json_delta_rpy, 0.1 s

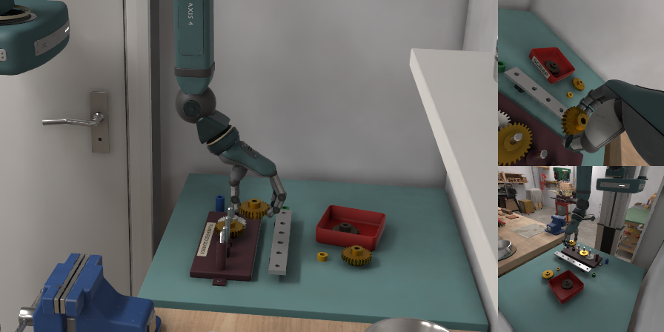R 542 -3 111, 1 0 -100, 100 -4 1, 47, tips 15 14 125, 21 76 125, 3 76 125. Camera 639 -1455 775, -7 93 -37, 100 9 3

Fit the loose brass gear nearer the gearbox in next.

{"arm": {"position": {"x": -13.4, "y": 4.6, "z": -0.6}, "rotation": {"roll": 0.1, "pitch": 0.2, "yaw": 0.5}, "grip": 0.34}}
